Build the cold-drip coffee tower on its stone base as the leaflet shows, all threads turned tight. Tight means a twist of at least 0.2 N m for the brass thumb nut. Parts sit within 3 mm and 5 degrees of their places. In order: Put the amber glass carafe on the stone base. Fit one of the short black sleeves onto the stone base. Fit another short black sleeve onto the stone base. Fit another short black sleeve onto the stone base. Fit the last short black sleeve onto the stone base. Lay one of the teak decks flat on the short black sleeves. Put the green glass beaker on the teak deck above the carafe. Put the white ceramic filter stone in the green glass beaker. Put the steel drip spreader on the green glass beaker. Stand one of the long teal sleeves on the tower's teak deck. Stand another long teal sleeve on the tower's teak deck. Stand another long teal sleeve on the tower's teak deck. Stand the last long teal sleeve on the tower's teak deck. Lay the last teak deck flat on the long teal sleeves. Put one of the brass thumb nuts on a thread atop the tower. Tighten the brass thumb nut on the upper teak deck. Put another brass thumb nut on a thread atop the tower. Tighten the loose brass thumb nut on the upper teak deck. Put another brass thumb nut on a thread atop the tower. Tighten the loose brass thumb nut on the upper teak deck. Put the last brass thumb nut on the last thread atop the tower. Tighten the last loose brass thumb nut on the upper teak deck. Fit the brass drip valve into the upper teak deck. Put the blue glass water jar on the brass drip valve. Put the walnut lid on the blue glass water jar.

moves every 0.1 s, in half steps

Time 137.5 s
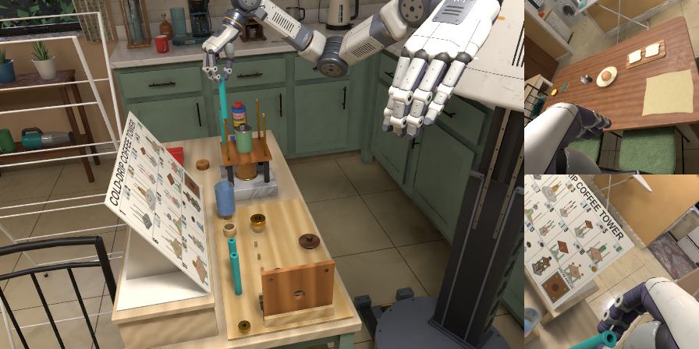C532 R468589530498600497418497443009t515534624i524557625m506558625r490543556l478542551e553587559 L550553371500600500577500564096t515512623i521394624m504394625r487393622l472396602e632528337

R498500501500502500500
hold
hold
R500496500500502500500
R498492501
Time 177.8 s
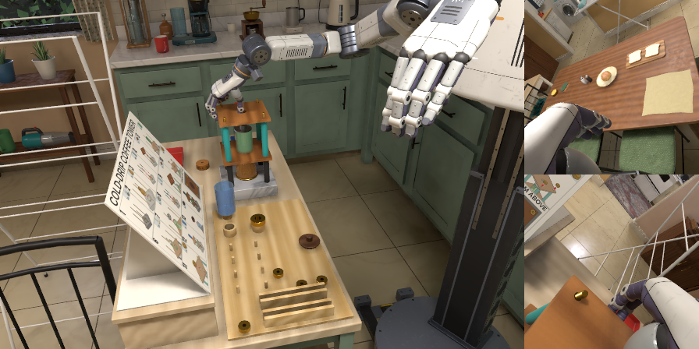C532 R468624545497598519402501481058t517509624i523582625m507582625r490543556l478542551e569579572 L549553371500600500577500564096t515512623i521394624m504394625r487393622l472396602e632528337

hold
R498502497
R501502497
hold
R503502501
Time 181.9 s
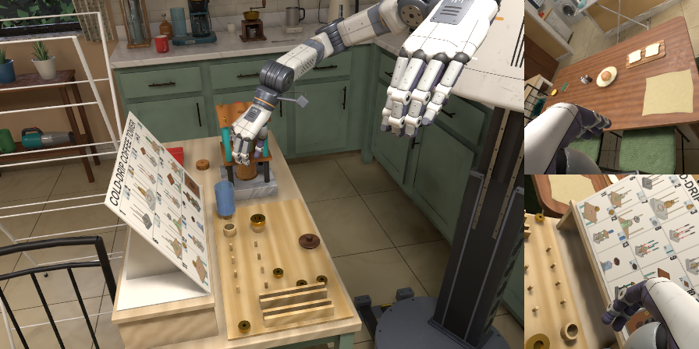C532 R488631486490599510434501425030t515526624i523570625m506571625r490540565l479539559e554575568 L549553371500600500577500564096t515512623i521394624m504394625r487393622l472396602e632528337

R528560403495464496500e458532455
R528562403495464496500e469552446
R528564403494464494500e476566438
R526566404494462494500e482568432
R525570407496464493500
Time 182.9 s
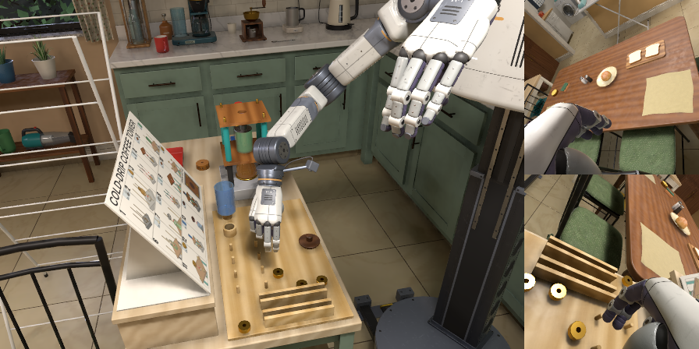C532 R501668440497600501489500401037t515521624i523573625m506573625r490540566l479539559e543600534 L549553371500600500577500564096t515512623i521394624m504394625r487393622l472396602e632528337

R513586454499476494500
R507570473500482496500
R501542490499490498500
R502518499
hold
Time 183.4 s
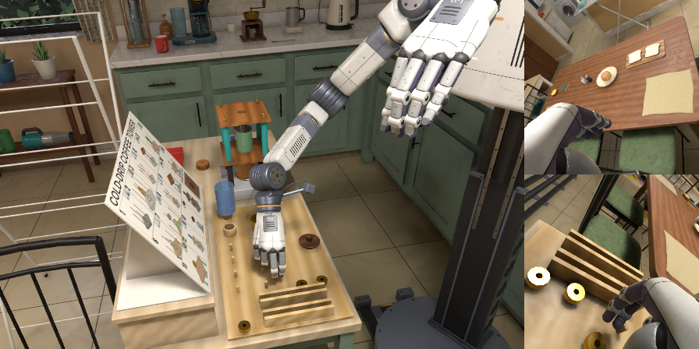C532 R502680435500600500500500400037t515521624i523573625m506573625r490540566l479539559e543606522 L549553371500600500577500564096t515512623i521394624m504394625r487393622l472396602e632528337

hold
hold
R498512501
R498526501t500505500i500496500m500495500
R498534501
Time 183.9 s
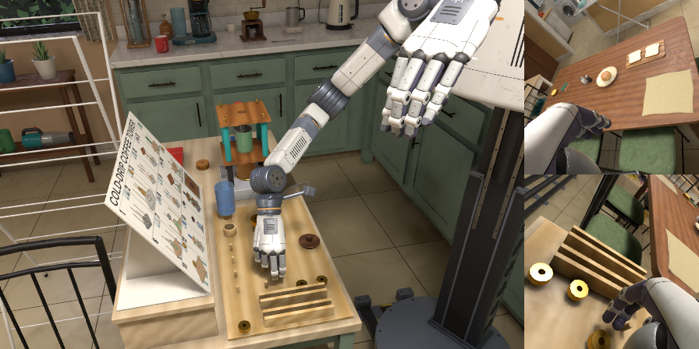C532 R502683435500600500500500400033t515523624i523571625m506570625r490540566l479539559e544606521 L549553371500600500577500564096t515512623i521394624m504394625r487393622l472396602e632528337

R498532501t500505500m500495500
R500520500t500504500i500497500m500495500
Rt500504500i500497500m500495500
Ri500497500m500495500
R500500500t500499500i500497500m500500499
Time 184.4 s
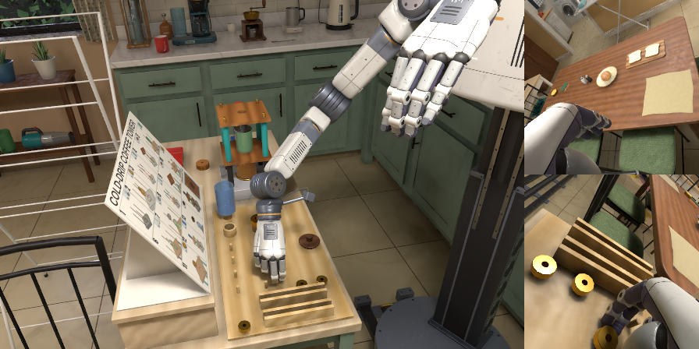C532 R502687435500600500500500400024t515527624i523566625m506565626r490540566l479539559e545608519 L549553371500600500577500564096t515512623i521394624m504394625r487393622l472396602e632528337

Ri500497501m500501500
Ri500497501
Ri500498500
Rt501505499m500498499
Rt501508499i500498499m500497499r500500497l500500498
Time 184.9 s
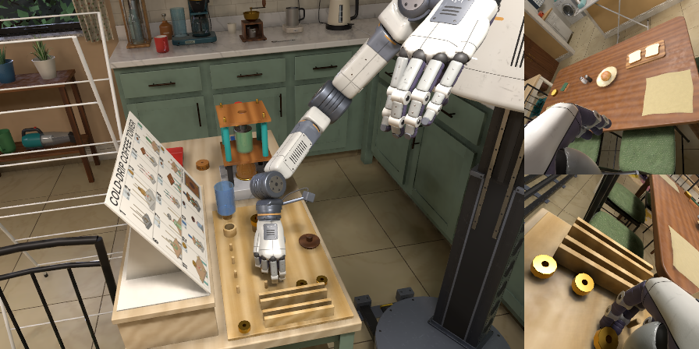C532 R502687435500600500500500400023t515527624i524564626m506565625r490540566l479539559e545608519 L549553371500600500577500564096t515512623i521394624m504394625r487393622l472396602e632528337

hold
Rt500507499i500496499m500496499l501500497
Rt500508498r500500497
Rt501509497i499495498m499495498l501501498
Rr500500497l500500498
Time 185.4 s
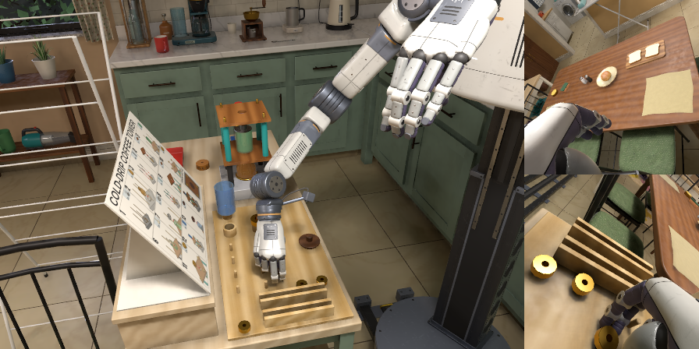C532 R502687435500600500500500400021t515529624i524564625m506565625r491540561l479539556e545608519 L549553371500600500577500564096t515512623i521394624m504394625r487393622l472396602e632528337

R500496500t501510498i499494499m500494498r499500497l500500498
R501470502499506503500l500500498
R499440505501514506500r500501497l500501498
R491410517501522509500
R486394529502528511500
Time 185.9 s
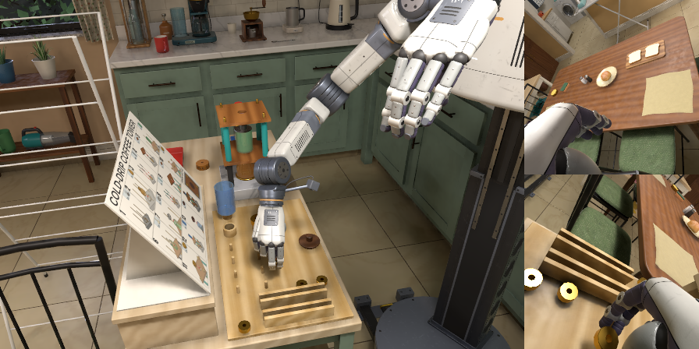C532 R501674437496600501489500401021t515528624i524563626m507564625r490541557l479540552e544605526 L549553371500600500577500564096t515512623i521394624m504394625r487393622l472396602e632528337

R478390542502534511500t501513497i499494498m499494498r499501499l500501499
R473396553502536508500t501514496i499493498m499493498
R468406565501538506500t501515496r500501499l500501499e509466564
R463412572503540505500r500501499e510466561
R461420580502542503500m500493497e511462559
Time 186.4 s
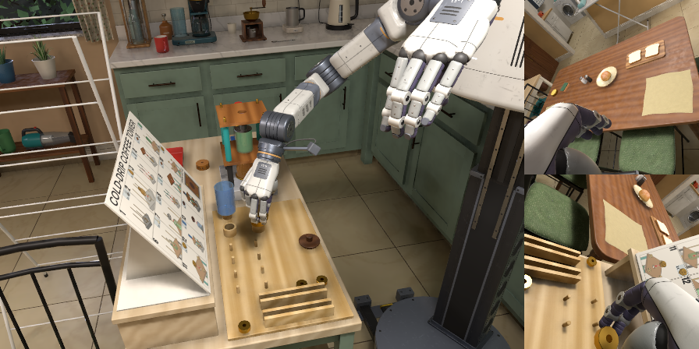C532 R494650452490599505459500409020t515529624i524563626m506564625r490542556l478542551e546596543 L549553371500600500577500564096t515512623i521394624m504394625r487393622l472396602e632528337

R459424586502542503500r500501499
R459432590502542503500
R459438593503542501500
R460442595502540499500
R459444597502540499500
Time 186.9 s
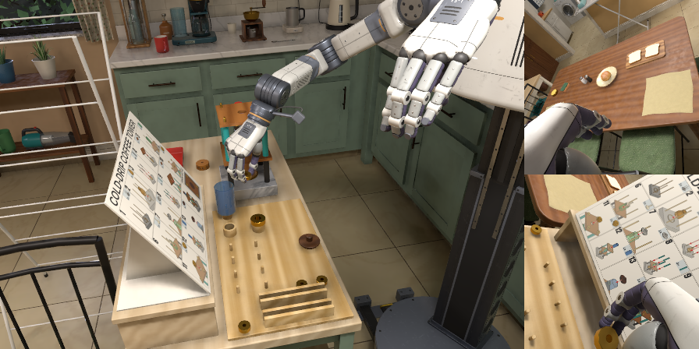C532 R484634475491599509430500428020t515529624i524563626m506564625r490543556l478542551e548585557 L549553371500600500577500564096t515512623i521394624m504394625r487393622l472396602e632528337

R458450600499540498500e520460544
R460452604499542498500e526472538
R462454607496542498500
R465456608496540498500
R466460609495536496500
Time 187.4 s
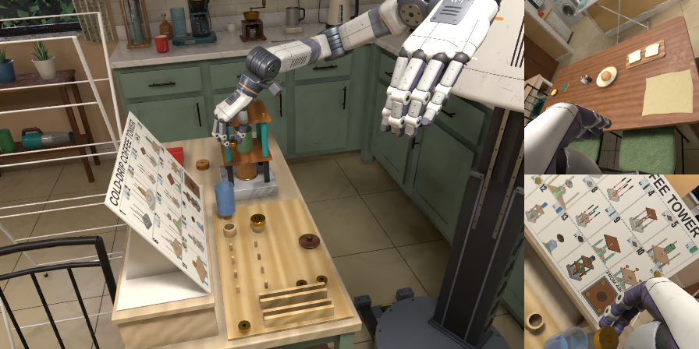C532 R475623500496600508410500456020t515529624i524563626m506564625r490543556l478542551e555578566 L549553371500600500577500564096t515512623i521394624m504394625r487393622l472396602e632528337

R468460613494534497500
R470464616492534498500
R473466614492532498500
R482474601492526498500
R487480579494518497500
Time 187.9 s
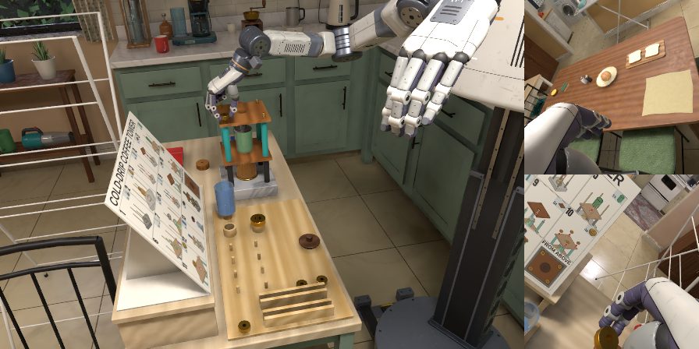C532 R469615526500600501402500480020t515529624i524563626m506564625r490543556l478542551e563581569 L549553371500600500577500564096t515512623i521394624m504394625r487393622l472396602e632528337

R494490545496510498500
R497496518
hold
hold
hold
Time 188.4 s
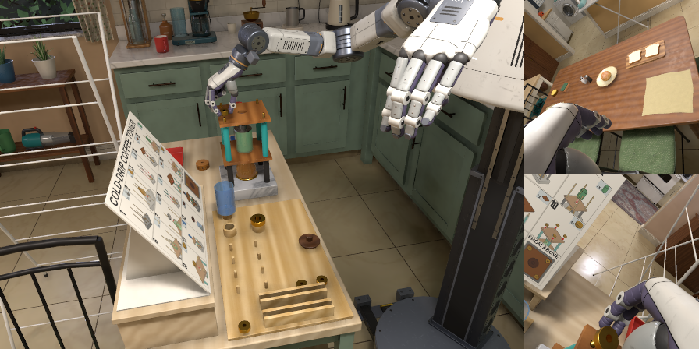C532 R468614530501600500401501483020t515529624i524563626m506564625r490543556l478542551e565581569 L549553371500600500577500564096t515512623i521394624m504394625r487393622l472396602e632528337

hold
R500500500501500502500
R500504500503500505500
R501508497505500509500
R501510497504500507500
R500510500
